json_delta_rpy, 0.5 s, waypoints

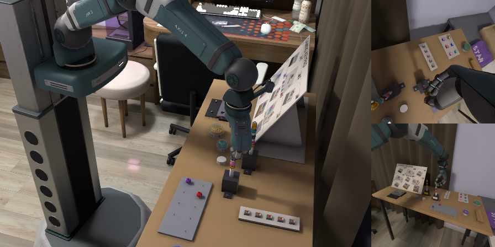R 657 -124 167, -31 51 -80, 42 -68 -60, 9, tips 14 32 125, 24 55 125, 6 58 125. Camera 866 -935 828, -33 74 -58, 91 41 1

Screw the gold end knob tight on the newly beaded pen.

{"arm": {"position": {"x": -6.3, "y": -0.6, "z": 0.0}, "rotation": {"roll": 0.1, "pitch": -0.2, "yaw": -55.7}, "grip": 0.00, "thumb": {"thumb_x": 2.6, "thumb_y": 12.4, "thumb_z": -4.0}, "index": {"index_x": -1.3, "index_y": -7.0, "index_z": -1.6}, "middle": {"middle_x": -0.7, "middle_y": -5.6, "middle_z": -3.0}}}
